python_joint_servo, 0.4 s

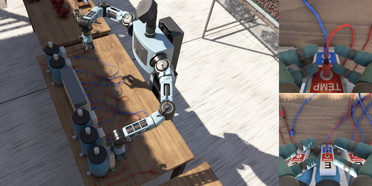R joints 58 72 -45 125 -90 107 139, 383 -288 242, 0 0 -100, 0 100 0, 26, tips 19 -21 109, 19 21 109, -19 21 109, -19 -21 109. L joints 62 68 -70 73 -98 79 94, 497 488 88, 3 0 -100, 0 100 0, 24, tips 19 21 109, 19 -19 109, -19 -19 109, -19 20 109. Torso joints 724. Base. Camera 755 1123 1626, -30 -52 -80, -89 45 5
right.servo_j([1.018, 1.258, -0.792, 2.185, -1.567, 1.862, 2.433])
right.gripper.move(0.026)
right.move_thumb(0.019, -0.021, 0.109)
right.move_index(0.019, 0.021, 0.109)
right.move_middle(-0.019, 0.021, 0.109)
right.move_ring(-0.019, -0.021, 0.109)
left.servo_j([1.080, 1.186, -1.221, 1.274, -1.713, 1.382, 1.636])
left.gripper.move(0.024)
left.move_thumb(0.019, 0.021, 0.109)
left.move_index(0.019, -0.019, 0.109)
left.move_middle(-0.019, -0.019, 0.109)
left.move_ring(-0.019, 0.020, 0.109)
torso.move(0.724)
base.move(0.000, 0.000, 0.000)

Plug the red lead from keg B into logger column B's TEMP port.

right.servo_j([1.017, 1.259, -0.791, 2.187, -1.566, 1.862, 2.434])
right.move_index(0.019, 0.022, 0.109)
left.servo_j([1.095, 1.311, -1.196, 1.430, -1.673, 1.437, 1.421])
left.gripper.move(0.027)
left.move_index(0.019, -0.021, 0.109)
left.move_middle(-0.019, -0.021, 0.109)
left.move_ring(-0.019, 0.021, 0.109)
